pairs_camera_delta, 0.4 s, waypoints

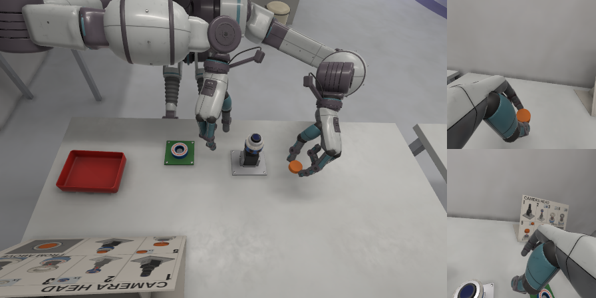R -12 -38 671, 13 67 73, -48 68 -55, 34, tips 22 20 153, 22 96 155, 8 54 93. L 213 44 680, -54 67 51, -46 -74 48, 17, tips 22 -32 153, 23 -83 155, 8 -56 79. Camera 720, 8 -56 -83

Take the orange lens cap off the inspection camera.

R: position x=+74 y=-27 z=+26 rotation rx=+6.0 ry=-8.8 rz=+6.7 thumb thumb_x=+0 thumb_y=+0 thumb_z=+0 index index_x=+0 index_y=+0 index_z=+0 middle middle_x=+0 middle_y=+0 middle_z=+1 | L: position x=+41 y=+78 z=+45 rotation rx=+0.8 ry=-6.2 rz=-9.9 grip=-15 thumb thumb_x=+2 thumb_y=-15 thumb_z=-4 index index_x=+2 index_y=+15 index_z=-4 middle middle_x=+0 middle_y=+0 middle_z=+0
